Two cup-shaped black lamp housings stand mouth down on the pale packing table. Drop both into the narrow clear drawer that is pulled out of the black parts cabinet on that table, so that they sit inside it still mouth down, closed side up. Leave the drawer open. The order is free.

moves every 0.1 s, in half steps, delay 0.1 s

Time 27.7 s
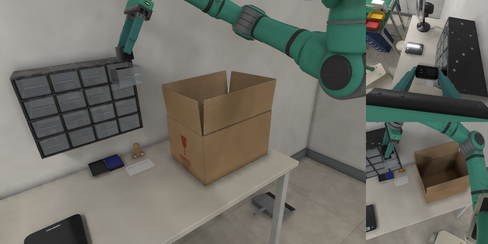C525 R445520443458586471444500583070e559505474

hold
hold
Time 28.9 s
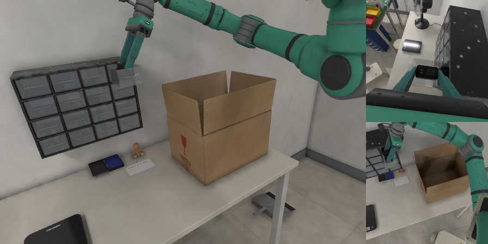C525 R443537445457586472445500583070e561515476

R502530499
R500516500
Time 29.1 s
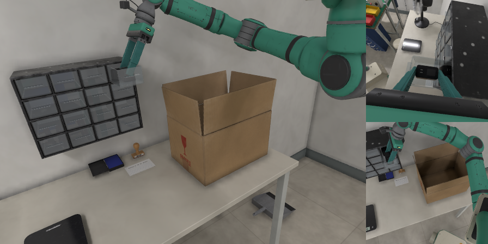C525 R443540445457586472445500583070e562517477

hold
hold
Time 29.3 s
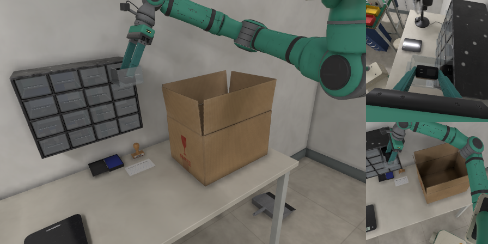C525 R443540445458586471445501583070e562517477

hold
R500504500501500502510
R500504500501500502503
R500488500e497500499
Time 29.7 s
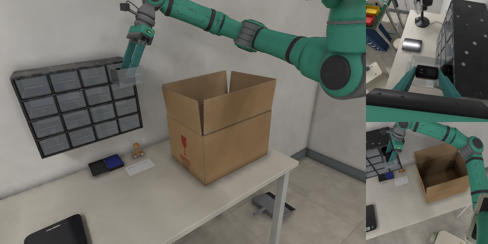C525 R443540445458586471445501583070e562517477

R500462500
R502430499
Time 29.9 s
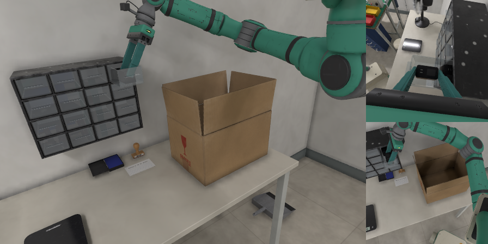C525 R443538445458586471445501583070e561516477

R507408497
R521408487
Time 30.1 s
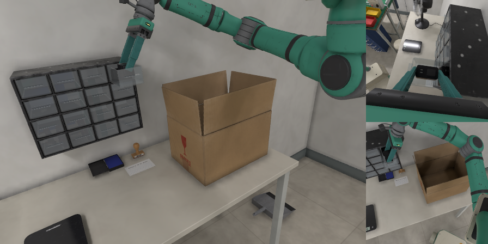C525 R444527445457586471445500583073e560510475

R539418475
R549434471
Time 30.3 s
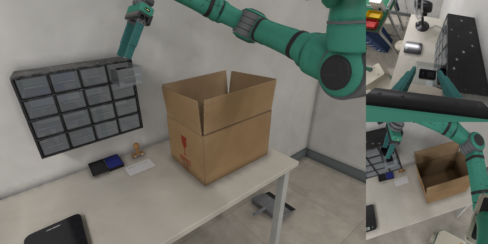C525 R446520443457586471445500583073e562504474

R545448473
R531468481
